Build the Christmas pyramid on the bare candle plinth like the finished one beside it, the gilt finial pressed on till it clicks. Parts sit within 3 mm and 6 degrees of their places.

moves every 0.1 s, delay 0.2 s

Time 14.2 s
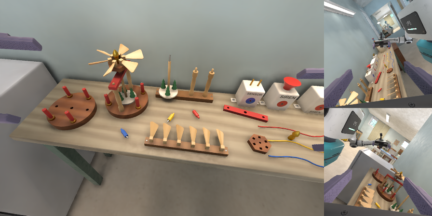C548 R566548291401507508505457590128e621580220 L441536297600507501498541409128e375576235 E500549

hold
B498500495
B491500482
B482501465
R501499498 L501499499 B475501450
B470501440
R501500499 L501500500 B468502436
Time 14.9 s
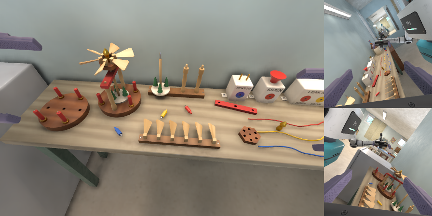C548 R566548291401507508504457590128e621580224 L441536297600507501498541409128e374576234 E500549

B468502436
B471502441
B477501452
B484501467
R499501502 B492500484
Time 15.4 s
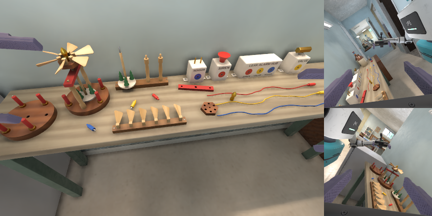C548 R566548290401507509505457590128e621580220 L442536297600507501498542409128e375576236 E500549

R498501502 L498500501
hold
hold
L500500499
hold
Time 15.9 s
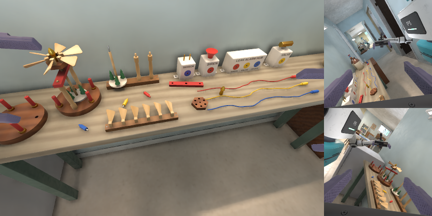C548 R566548291401507509505457590128e621580220 L441536297600507501498541409128e375576235 E500549

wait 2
E512500
E538500
E567500
E585500
E580500
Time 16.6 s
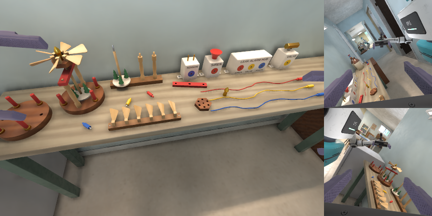C548 R571548285402507517512457589128e620580210 L448536302599507493490541410128e376576246 E505549

E555500
hold
hold
hold
hold
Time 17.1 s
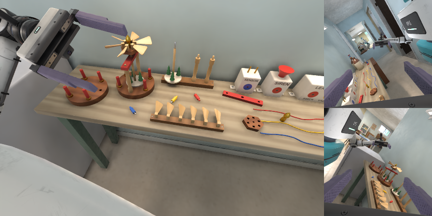C548 R586548259412507547540457581128e609580172 L474536314592507462462541417128e388576284 E524549

hold
hold
L512506512498495502500
L525513524495489504497
L530515528494486505500
L530515528494484505485
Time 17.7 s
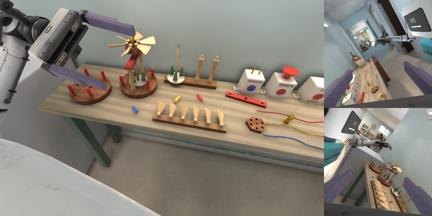C548 R586548258413507548541457580128e608580171 L479538318593508465465539415128e389576285 E524549

L529514527493483505500
L528513526493483505490
L527511525493483505500
L526510524493482506490
L525509523493482506500
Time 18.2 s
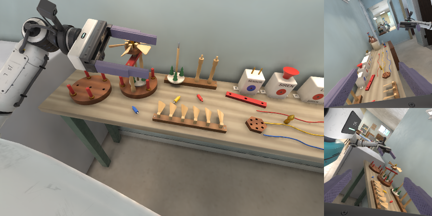C548 R586548258413507548541457581128e608580171 L496546334599515495491523403103e388573287 E524549

L525508522493483506490
L524508521493483505500
L523507520494483505491
L523507519494483505500
L523507519493483505490
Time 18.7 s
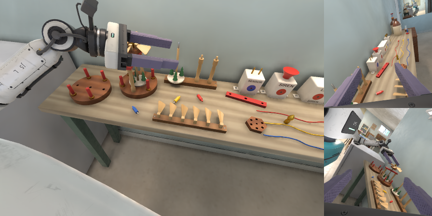C548 R586548258413507548541457581128e608580171 L508551344594526520518512402074e387564292 E524549

L522507520493483505500
L521507520493483506491
L521508520493483506500
L521509521493483505491
L519512522493483505500
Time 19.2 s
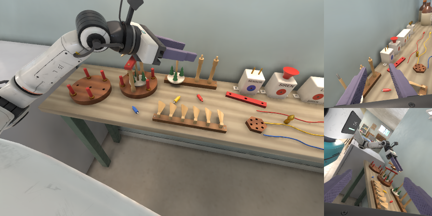C548 R586548258413507548541457581128e608580171 L522555356579541546549503413055e406566308 E524549

L518514522493483505500
L517516522494483505500
L516518523494484506500
L514520524493484506500
L513523525493484505500
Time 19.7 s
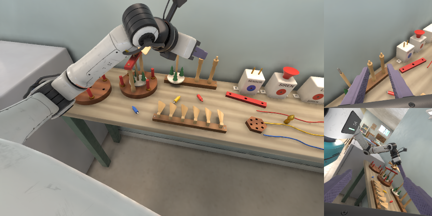C548 R586548258413507548541457581128e608580171 L532563368557555561574499432046e431567316 E524549

L512527527493484505500
L512529528494484505500e533486505
L510527526496488504500e522480507
L508523523497492503500e513480506
L507520519e508486504
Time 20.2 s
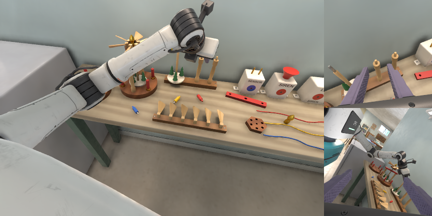C548 R586548258413507548541457580128e608580171 L538578383533567567590500456046e449561319 E524549

L507516516e505495501
L503510509e502500500
L501503503e499500500
hold
hold
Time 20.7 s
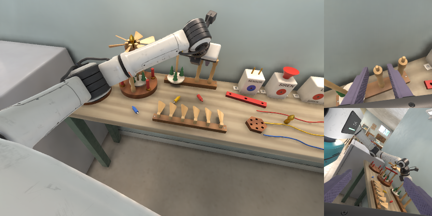C548 R586548258413507548541457581128e608580171 L541584390530568567591500459046e452557320 E524549

L501499500499500499500
L501498500499500499460
L501498500499500500460
L501500500500500500460
hold
L500500500500500500460
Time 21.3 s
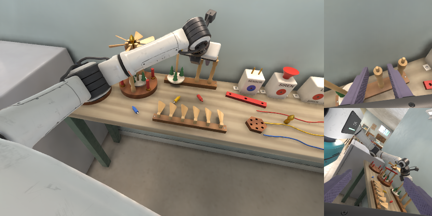C548 R586548258413507548541457581128e608580171 L541584390530569566591499459046e453557320 E524549

L500499500500500500477
L500498500
L500489500
L499477500
L497465498500499500500
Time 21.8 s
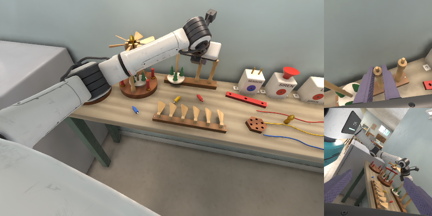C548 R586548258413507548541457581128e608580171 L541583390530569566591499459019e453556321 E524549

L493457498500497500500
L487452497499496500500
L482452496500496500500
L476453495500496500500
L471456495500495501500
